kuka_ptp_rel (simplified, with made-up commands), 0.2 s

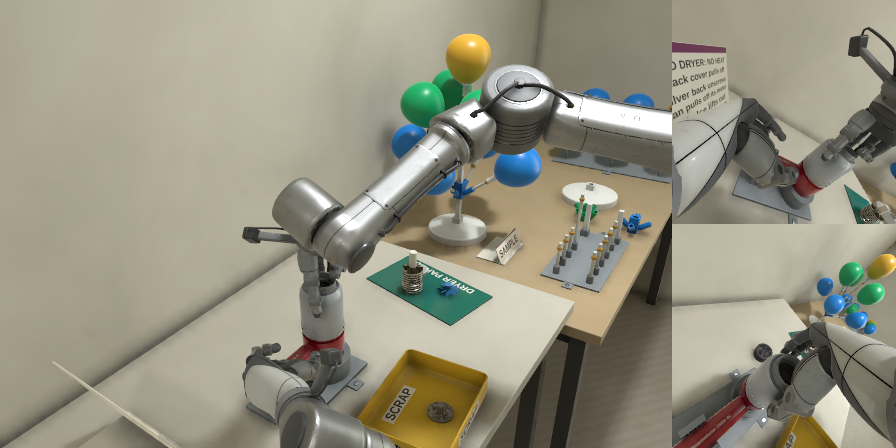R joints 104 11 -98 73 87 -98 143, 691 61 172, 0 0 -100, 43 -90 0, 78, tips 11 4 134, 25 98 135, 7 98 135, -11 44 71. L joints 17 52 -33 119 17 -27 115, 644 187 151, 32 -89 -34, -94 -34 0, 30, tips 13 -19 134, 16 -82 135, 7 -47 81, -11 -43 72. Torso joints 690. Base. Camera 158 702 735, 54 -70 -46, -80 -59 -4

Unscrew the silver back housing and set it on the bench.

R: PTP_REL {A1 0.00, A2 -0.02, A3 -0.03, A4 -0.08, A5 -0.10, A6 0.09, A7 -0.26}
R: GRIP(54.2)
R: SET_thumb({thumb_x 1.3, thumb_y 7.2, thumb_z 0.0})
R: SET_index({index_x 0.0, index_y -6.9, index_z 0.0})
R: SET_middle({middle_x 0.0, middle_y -7.2, middle_z 0.0})
L: GRIP(29.8)
